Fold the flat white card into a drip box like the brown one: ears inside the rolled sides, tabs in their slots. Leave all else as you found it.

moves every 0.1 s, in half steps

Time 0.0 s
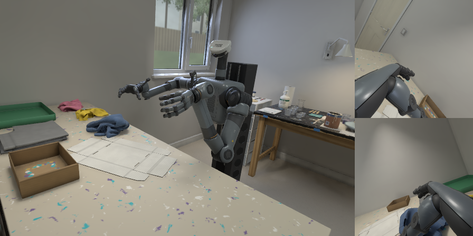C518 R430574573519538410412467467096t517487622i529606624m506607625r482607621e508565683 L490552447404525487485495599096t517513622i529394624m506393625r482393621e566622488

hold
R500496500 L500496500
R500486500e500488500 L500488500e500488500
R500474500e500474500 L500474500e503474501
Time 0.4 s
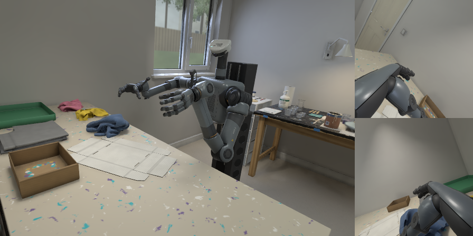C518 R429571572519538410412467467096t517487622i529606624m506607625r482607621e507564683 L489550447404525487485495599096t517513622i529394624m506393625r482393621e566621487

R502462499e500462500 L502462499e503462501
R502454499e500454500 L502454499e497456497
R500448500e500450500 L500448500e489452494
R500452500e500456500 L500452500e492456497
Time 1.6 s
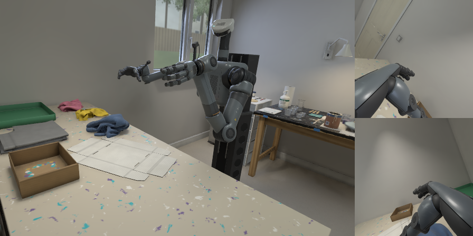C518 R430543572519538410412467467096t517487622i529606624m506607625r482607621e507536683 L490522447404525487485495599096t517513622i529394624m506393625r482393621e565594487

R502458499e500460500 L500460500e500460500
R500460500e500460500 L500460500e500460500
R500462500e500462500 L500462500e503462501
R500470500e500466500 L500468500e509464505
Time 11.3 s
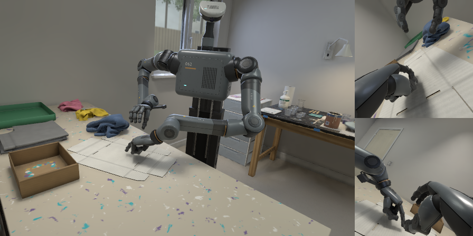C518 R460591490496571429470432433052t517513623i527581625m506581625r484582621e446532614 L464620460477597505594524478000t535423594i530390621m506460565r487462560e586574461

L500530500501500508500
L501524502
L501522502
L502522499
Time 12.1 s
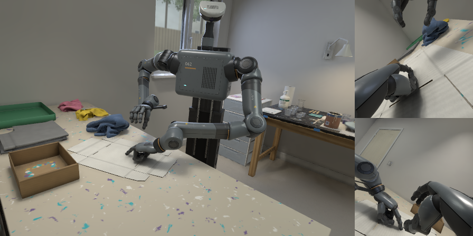C518 R462592490496571429470432433052t517513623i527581625m506581625r484582621e448535614 L467627458470595507592531478000t535421592i530382617m506460565r487462560e589574462

R553518473 L563512453
R556516469 L567512449t500502503i499509504
R555516470 L567512449t500503503i499510504
R553518473 L565512448t500503504i499511504e543484493
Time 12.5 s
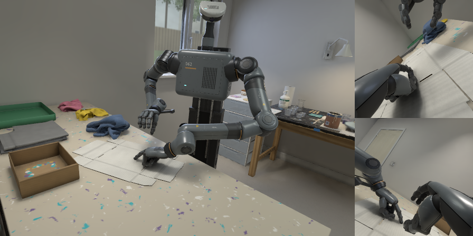C518 R474596484496571429470432434052t517513623i527581625m506581625r484582621e458551613 L479627448470595507592531478000t535421593i530382617m506460565r487462560e599569458

R553518473 L566512450t500504504i499512504e540484496
R555518472 L567514449i498515505e539480494
R555518472 L569514448t500504504i498517506
R553518471 L567514449i498517506
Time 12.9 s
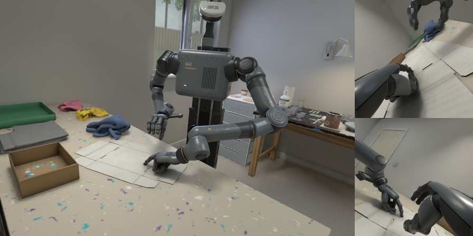C518 R486600478496570429470432434052t517513623i527581625m506581625r484582621e469563610 L491627438469595507592532478000t535422594i530385618m506460565r487462560e607566457

R553520471e550540479 L569514448t500504504i498517506
R553520471e550536479 L569516448i498517506
R553518471e546534476 L569516448i498515505
R553518471e542532475 L566518452i498516505
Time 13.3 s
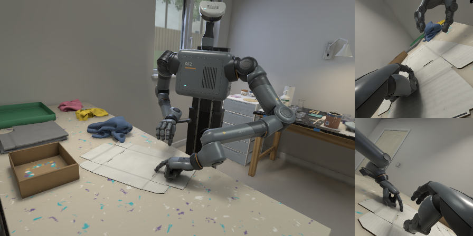C518 R497604472496570429470432434052t517513623i527581625m506581625r484582621e479571604 L504626428469595507592532478000t535423595i530386619m506460565r487462560e614562457

R553518473e538528473 L555518461i498517505
R552518473e536524472 L542516471
R533512481e523516482 L525502483t500502502i498518505
R511504491e508506494 L514484492499498492500
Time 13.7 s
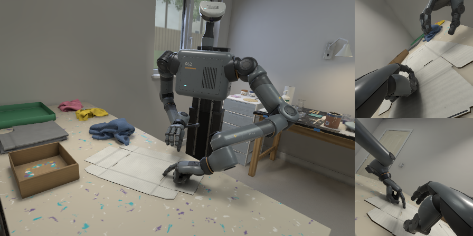C518 R507607467496571429470432434052t517513623i527581625m506581625r484582621e486576599 L511626422469595507592532478000t535424596i530387619m506460565r487462560e617561457

L508470494495498485500t500499500i498517505
L505466496494500476500t500498498
L501464497494502472500i499507502
L501466497494502472500i501492498
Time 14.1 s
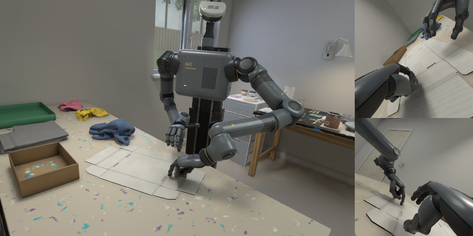C518 R507607466496571429470432433052t517513623i527581625m506581625r484582621e486576599 L513620421480598504595520478000t535424596i528405625m506460565r487462560e618554453

L501478497497500482500t500499499i501485496
L502492499i502485496
L503498501499500498500
hold
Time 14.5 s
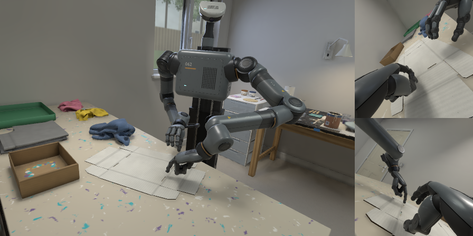C518 R507607466496571429470432433052t517513623i527581625m506581625r484582621e486576599 L514616420491600502597509477000t535423595i529391621m506460565r487462560e618551451

hold
hold
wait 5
R468488512
R438476523 L497500503
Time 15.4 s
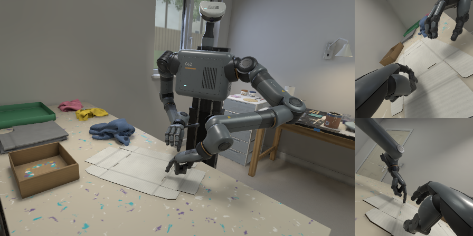C518 R505606467496571429470432433052t517513623i527581625m506581625r484582621e485575600 L514616420491600502597509477000t535423594i529390621m506460565r487462560e618551451

R423474529503504501500e475464539 L481504517502500506500
R419478530507508501500t500499500i500501500m500501500r500501500 L461508532503500512500
R418488531513514499500 L455508537502500514500
R415496530517520499500t500498500 L454508540502500514500
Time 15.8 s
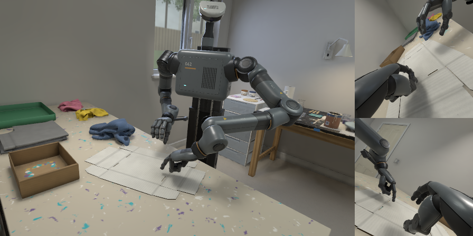C518 R487602474493574434466436431053t517512623i527582625m506582625r484582621e483567609 L507618426485599503596516477000t535423594i529390621m506460565r487462560e616555452

R411502532520526500500i500501500m500501500r500501500 L454510540505500515500
R411504532522526499500t500498500i500502500m500502500r500502500 L455510537505500515500
R411506532522526499500 L458514533504500514500
R411506532522526501500t500498500i500502500 L463520529502500510500
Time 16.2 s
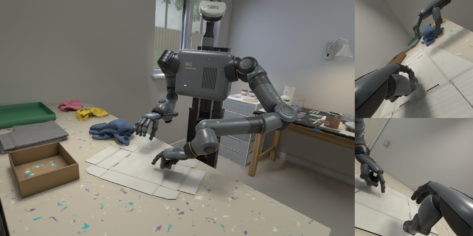C518 R468603482483584448453447430057t517510623i527583625m506583625r484584621e497563611 L497620435474596507594527478000t535423594i529390621m506460565r487462560e612561455

R411506532524526500500m500501500e467506499 L479524516501500506500
R411506532523526499500t500498500i500501500m500501500r500501500e457510497 L492528508
R411508532522526499500i500501500m500501500e459512491 L501530502
R419506529522526501500m500501500r500501500e467516488 L502526499
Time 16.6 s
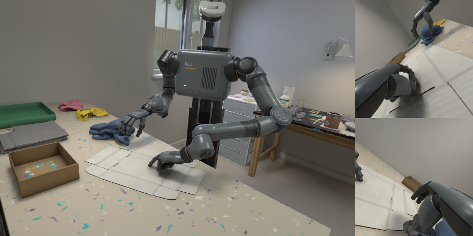C518 R448605490476591466439459432060t517509623i527584625m506584625r484585621e489564611 L494625437471596507593529478000t535423594i530389620m506460565r487462560e610564456

R451502517e480512489 L502518499
R481502506506506499500e493506494
Re499502498 L498512501i500505502
R497500499501502502500
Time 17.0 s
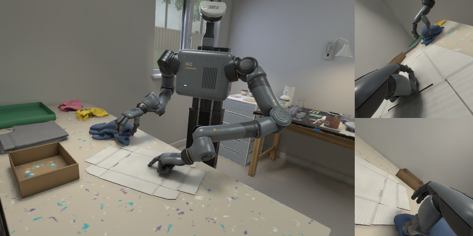C518 R442605493474593473434463434060t517508623i527585625m506585624r484585621e487566610 L494626437469595507592531478000t535423594i530386619m506460565r487462560e610565457

Li499506502
R499502498500500500500 Li499507503
R499506498501500497500t500498500i500502500m500503500r500503500
R494520502508504492500t500497500i500503500
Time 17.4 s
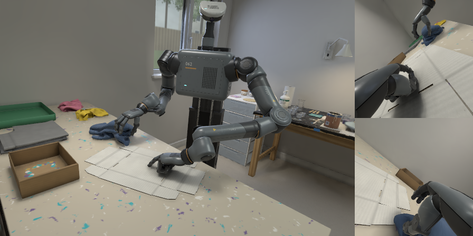C518 R442605493474593474434463434061t517508623i527585625m506586625r484586621e487566610 L494626437469595507592532478000t535423594i530387619m506460565r487462560e609565457

R490536507515510485500t500498500i500502500m500502500 Li499508503
R491542508516510482500t500497500i500503500m500502500r500502500 Li499509503
R492542506515508485500m500502500r500502500 L502512499
R494538502514506487500 Li499509503
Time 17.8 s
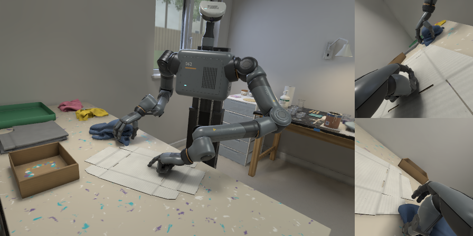C518 R441612495483597484427476436067t517505623i527588625m506588624r484588621e484569606 L494626437469595507592532478000t535423594i530388620m506460565r487462560e609565457

R496534500510504489500e483514486 Li499509504
R497520499 L502512499i499510504
Li499511504
hold
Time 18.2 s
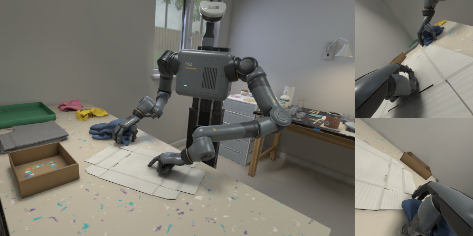C518 R441618496489599490424485436068t517505623i527589625m506589624r484589621e482571604 L494626437469595507592532478000t535423594i530388620m506460565r487462560e609565457

Rt500502500i500498500m500497500r500497500
Rt500504500i500499500m500499500r500494500 Li499511504
Rt500511500i500496500m500497500
R497504499t501517500i499492500m500496500 Li499512504
R497504499t501520499i499490500m500494500r500497500 Li499511503
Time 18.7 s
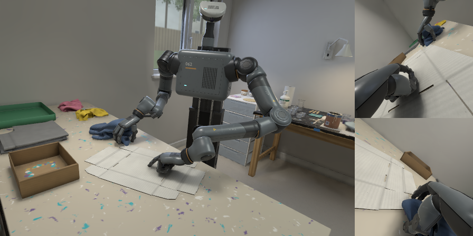C518 R441618496489599490424485436056t517513623i527585625m506586624r484584621e482571604 L494626437469595507592532478000t535423594i530389620m506460565r487462560e609565457

Rt501519497i499489499m500492499r500495500
Rt500489500i500502500m500499500r500501500 Li499512503
Rt499484501m500502500r500502500
Li499512504
